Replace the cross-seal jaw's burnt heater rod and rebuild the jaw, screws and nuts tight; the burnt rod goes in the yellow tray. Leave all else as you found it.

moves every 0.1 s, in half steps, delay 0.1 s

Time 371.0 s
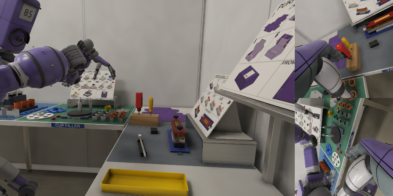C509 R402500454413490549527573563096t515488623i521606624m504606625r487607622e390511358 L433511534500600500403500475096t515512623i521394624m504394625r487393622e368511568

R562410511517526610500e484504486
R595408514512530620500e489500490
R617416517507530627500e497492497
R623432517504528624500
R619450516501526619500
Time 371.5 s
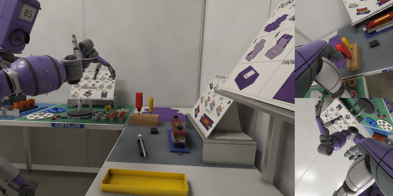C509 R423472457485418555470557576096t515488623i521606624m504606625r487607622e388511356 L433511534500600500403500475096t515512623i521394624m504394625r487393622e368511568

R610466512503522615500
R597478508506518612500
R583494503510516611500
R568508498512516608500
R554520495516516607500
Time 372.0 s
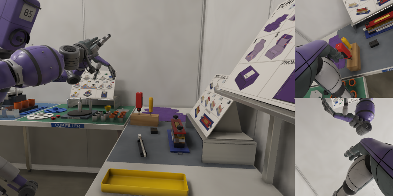C509 R451465459564440548449513585096t515488623i521606624m504606625r487607622e390508357 L433511534500600500403500475096t515512623i521394624m504394625r487393622e368511568

R541528491519516606500e508480507
R527540490518518601500e505476504
R510540489518520595500e505476504
R498546487519522591500e506480506
R486550485518526589500e506480506
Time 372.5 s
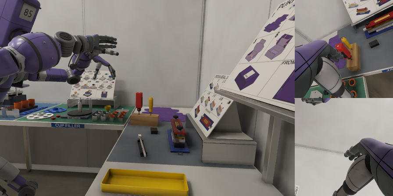C509 R464476456594519529482456588096t515488623i521606624m504606625r487607622e391502359 L433511534500600500403500475096t515512623i521394624m504394625r487393622e368511568

R477548481516528582500e504478506
R469544479515530575500e503480503
R464542477514532570500e505480504
R460540476511534565500e504484508
R456536474507536560500e504482508
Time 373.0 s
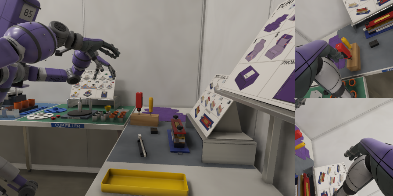C509 R456491450564575517540449576096t515488623i521606624m504606625r487607622e392497360 L433511534500600500403500475096t515512623i521394624m504394625r487393622e368511568

R455532472505536554500e502482505
R455526472503534547500e502484505
R457522471501532540500e501484504
R459518471498532535500
R461516472497532533500
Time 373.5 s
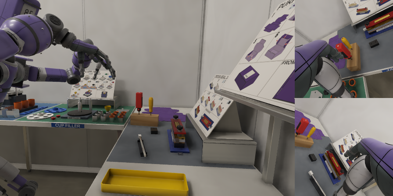C509 R443500443528596508579472554096t515488623i521606624m504606625r487607622e393493361 L433511534500600500403500475096t515512623i521394624m504394625r487393622e368511568

R466510476497528527500
R470508477497524522500
R474506478496520518500
R477506481495518513500
R482504485496514511500
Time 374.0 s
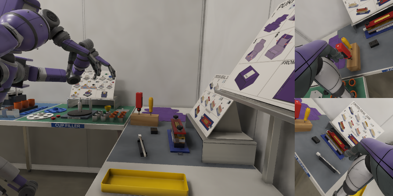C509 R434503436506600502594493533096t515488623i521606624m504606625r487607622e393491361 L433511534500600500403500475096t515512623i521394624m504394625r487393622e368511568

R487502489497510508500
R492500493498506506500
hold
hold
hold
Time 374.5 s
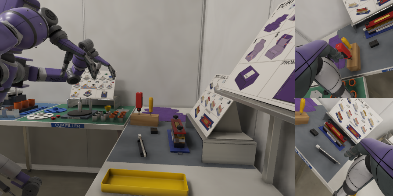C509 R430503434500600500597500525096t515488623i521606624m504606625r487607622e393490362 L433511534500600500403500475096t515512623i521394624m504394625r487393622e368511568

B503501498
B511503493
B523505487
B535507480
R508504503 B545509474
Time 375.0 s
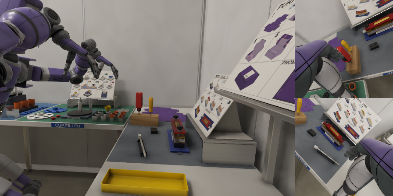C509 R434503434500600500597500523096t515488623i521606624m504606625r487607622e395490362 L439510534500600500403500477096t515512623i521394624m504394625r487393622e374511569

B554511469
B560512465
B565513462
L504502499 B567513461
B568513461
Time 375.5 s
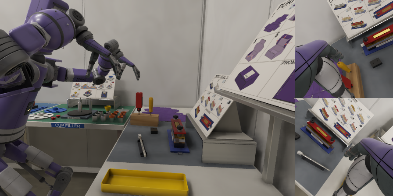C509 R456503432500600500599500512096t515488623i521606624m504606625r487607622e409490365 L471511531500600500401500488096t515512623i521394624m504394625r487393622e412511573

B567513461
B562512463
B555511468
B548509472
B538508478
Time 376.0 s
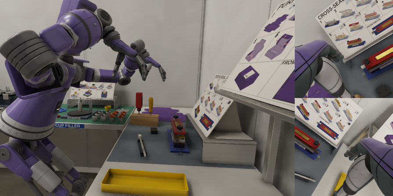C509 R484504425500600500600500498096t515488623i521606624m504606625r487607622e427490366 L514511521500600500400500502096t515512623i521394624m504394625r487393622e458511572

B527506484
B515504491
hold
hold
hold
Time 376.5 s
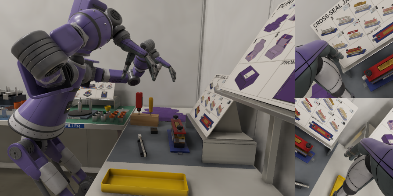C509 R492504423500600500600500494096t515488623i521606624m504606625r487607622e434490366 L526511517500600500400500507096t515512623i521394624m504394625r487393622e475511570

hold
hold
hold
hold
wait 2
Li501500500r500516501
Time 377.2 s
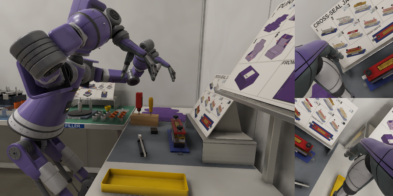C509 R491504423500600500600500494096t515488623i521606624m504606625r487607622e433490366 L525511517500600500400500506096t515512623i521394624m504394625r487393622e474511570

Li502500500m501500500r500544493
Lm502500500r502563465
Li502500500r503549448
Lr502521456
Lr501504479
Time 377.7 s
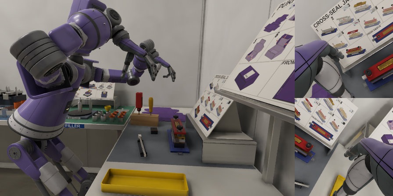C509 R492504423500600500600500494096t515488623i521606624m504606625r487607622e433490366 L525511517500600500400500506096t515512623i523394624m506394625r489457591e474511570

Lr500501493
Lr500500496
hold
Ri501500500m501500500r500484501
Ri502500500r500456492 Lr500500499
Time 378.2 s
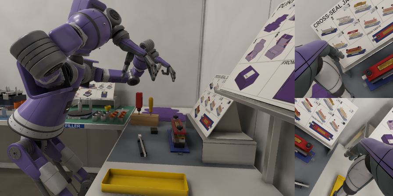C509 R492504423500600500600500494096t515488623i521606624m504606625r487607622e433490366 L525511517500600500400500506096t515512623i524395624m506394625r490460567e474511570

Rm502500500r502437465
Ri502500500r503451448
Rr502477457
hold
Rr500499493
